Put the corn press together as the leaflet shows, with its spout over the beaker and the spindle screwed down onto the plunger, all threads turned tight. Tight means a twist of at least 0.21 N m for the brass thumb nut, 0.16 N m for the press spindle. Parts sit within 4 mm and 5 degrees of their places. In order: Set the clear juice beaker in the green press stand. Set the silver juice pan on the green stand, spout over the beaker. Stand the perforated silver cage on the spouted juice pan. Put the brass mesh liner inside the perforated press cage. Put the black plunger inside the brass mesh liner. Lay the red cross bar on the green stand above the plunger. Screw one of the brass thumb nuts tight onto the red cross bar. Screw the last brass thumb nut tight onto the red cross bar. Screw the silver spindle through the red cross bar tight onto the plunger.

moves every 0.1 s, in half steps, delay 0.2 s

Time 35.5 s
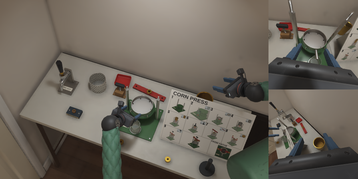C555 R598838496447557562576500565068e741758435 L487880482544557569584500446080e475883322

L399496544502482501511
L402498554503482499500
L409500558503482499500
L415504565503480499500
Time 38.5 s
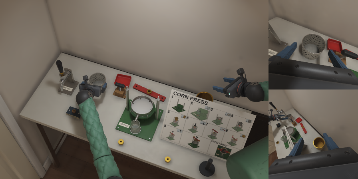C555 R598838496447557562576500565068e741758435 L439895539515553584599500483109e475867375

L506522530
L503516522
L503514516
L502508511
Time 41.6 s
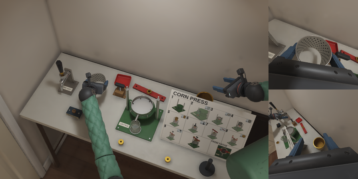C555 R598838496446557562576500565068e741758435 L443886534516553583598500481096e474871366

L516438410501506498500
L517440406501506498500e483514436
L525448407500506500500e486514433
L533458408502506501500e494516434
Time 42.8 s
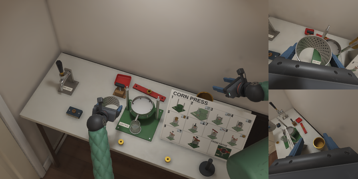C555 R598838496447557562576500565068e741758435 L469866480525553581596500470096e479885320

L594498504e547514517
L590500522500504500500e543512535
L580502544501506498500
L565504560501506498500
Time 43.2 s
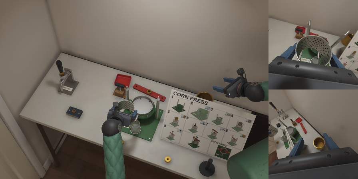C555 R598838496447557562576500565068e741758435 L492866479528553580594500467096e488888320

L550508573e572506588
L538512576500502500500e577504587
L528516563
L517516547
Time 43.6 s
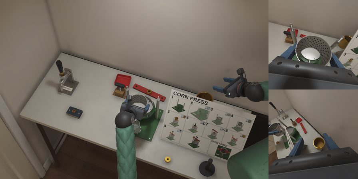C555 R598838496447557562576500565068e740758435 L502868492531553579593499464096e501889334

L507514522
L500510506
hold
hold
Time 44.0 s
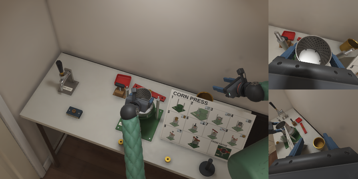C555 R598838496447557562576500565068e740757435 L506872501530553579593500464096e504888340

hold
hold
L499498497
L499502497502500501500
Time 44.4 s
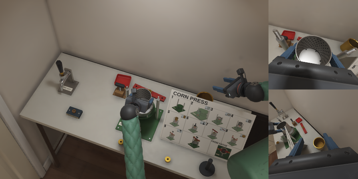C555 R598838496447557562576500565068e741758435 L506873501531553579593500464096e504888340

L501504498
L501506498
L499506497
L499508497
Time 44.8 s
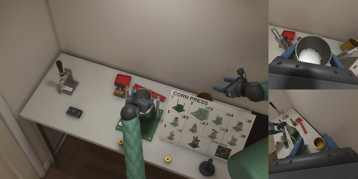C555 R598838496447557562576500565068e741757435 L506874501530553579593500464096e504889339

L499508497
L499508497
L499506497
L499506497
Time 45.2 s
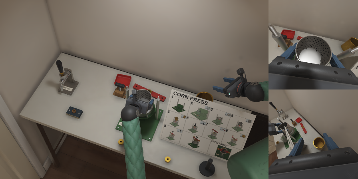C555 R598838496447557562576500565068e741757435 L506877501530553579593500464096e505889338

L497508497
L497508497
L499506497
L499506497
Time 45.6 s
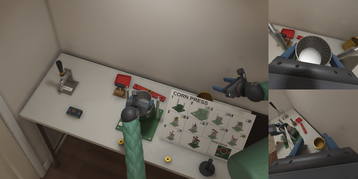C555 R598838496447557562576500565068e741758435 L506879501530553579593500464096e505889338

L499506497
L499504497
L499502496
hold
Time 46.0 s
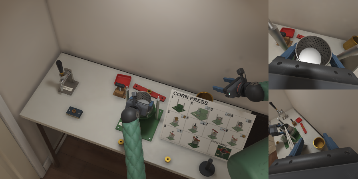C555 R598838496447557562576500565068e741757435 L506881501530553579593500464096e505889337

hold
hold
L499496497
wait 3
L499498497500500500515
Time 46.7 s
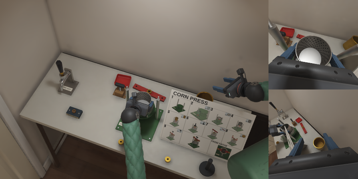C555 R598838496447557562576500565068e740758435 L506881501530553579593500464096e505889337

hold
hold
hold
hold
hold
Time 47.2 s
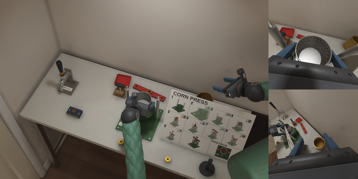C555 R598838496447557562576500565068e740757435 L506881501530553579593500464110e505889337

R497508501500496500508 L496494492
R499522508501492498523 L493488485
R499544519499486497500 L490478475
R499560527499482497518 L486468467
R498580533499476497500 L477456468
R500594530499472497507 L471444475
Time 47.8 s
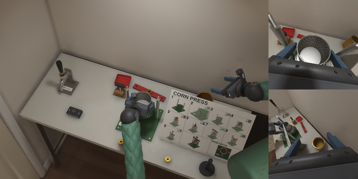C555 R598845499443558558571500570100e739759437 L505878498530553579593500464110e504889334

R500606523499472497500 L461430490e463488525
R500604513498474499500 L455426507e456484544
R499596504498476499500 L448420521500500500500e453478564
R499582497501480498500 L445416529e454474575
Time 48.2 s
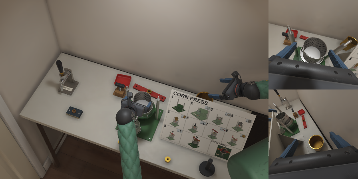C555 R598865505434560546557500582109e734767442 L499867494530553579593500464110e498888337

R498558495501488498500 L441412534498500499500e452468580
R498536495500494500500 L439416533e452464580
R499514496 L438422535499498502500e453460577
L436436536499498502500
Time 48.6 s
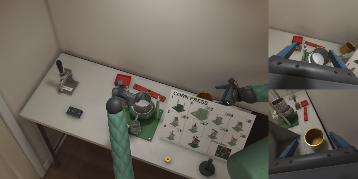C555 R598881506429560537546500589109e731774443 L487850501530554579593500464110e488882351

R499496497 L427450544
L421468548498500499500
L415484552
L410492555499498502500
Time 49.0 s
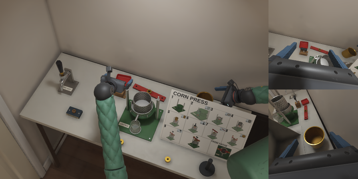C555 R598882505429560536546500589109e731775443 L473838510529555578594500465110e479874363

L411498553499498502500
L408496554
L408496554e457446559
L410496555498498499500e459442560
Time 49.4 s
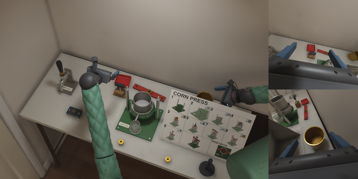C555 R598882506429560536546500589109e731775443 L455838522529556578594500465110e471866374

L410496555
L410496555499498502500
L418498549
L433498539
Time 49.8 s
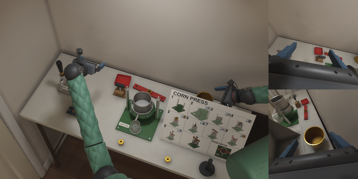C555 R598882506429560536546500589109e731775443 L437837534529556577594499466110e463854384

L452496527
L469494516
L483496507
hold
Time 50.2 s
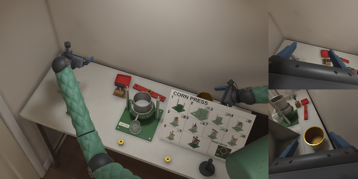C555 R598882506429560536546500589109e731775442 L424838542528557577594500466110e459847391

R499496497
hold
hold
hold
R496502501
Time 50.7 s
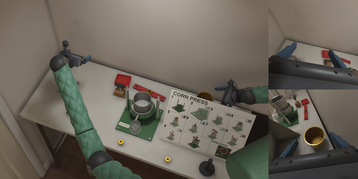C555 R598882506429560536546500589109e731775443 L423837543528557578594500466110e459846391

R491508501
R482516504
R478524509
R472530511
R472528511
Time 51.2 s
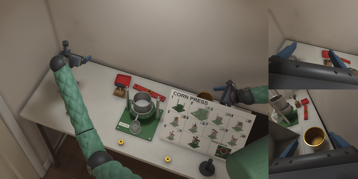C555 R595885507429560536546500589109e728779445 L423837543528557578594500466110e459846391

R476524508
R483518507
R489512502
R493506502
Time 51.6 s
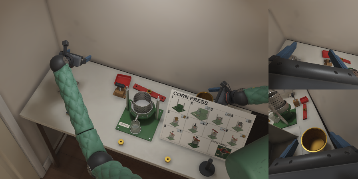C555 R590891510429560536545500589109e723784447 L423838543528557578594500466110e459846391

R496500499
hold
hold
hold
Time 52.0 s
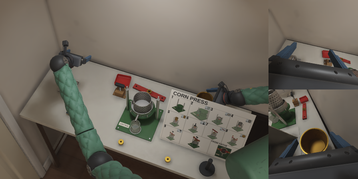C555 R589893510429560536546500589109e722785447 L423837543528557578594500466110e459846391

R501498498501500498471
hold
hold
hold
R499496497
